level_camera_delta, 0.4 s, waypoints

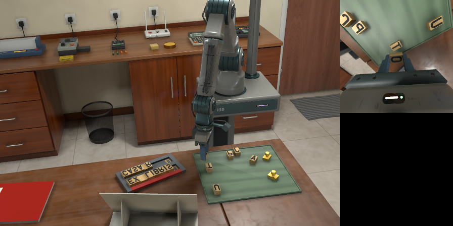R 93 848 1170, 0 100 0, -32 0 -95, 35. Base. Camera 928, -3 49 87, 100 5 0

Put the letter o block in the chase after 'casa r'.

R383500515500443500490 B500500500
